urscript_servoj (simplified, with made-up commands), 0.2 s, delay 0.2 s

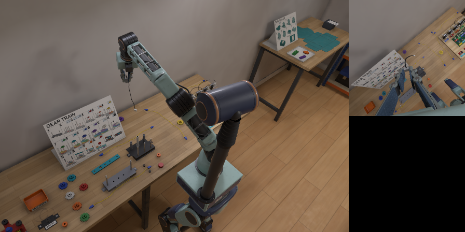R joints -64 32 -75 64 24 86 23, 566 147 517, 30 -13 -94, -40 -92 0, 16. Torso joints 394. Base. Camera -395 746 1384, 49 -51 -71, -65 -76 9
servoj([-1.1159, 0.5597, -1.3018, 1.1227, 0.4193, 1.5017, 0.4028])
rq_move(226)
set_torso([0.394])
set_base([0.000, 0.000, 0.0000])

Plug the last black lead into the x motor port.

servoj([-1.1158, 0.5603, -1.3015, 1.1218, 0.4194, 1.5021, 0.4033])
rq_move(255)
set_base([0.037, -0.064, 0.0015])
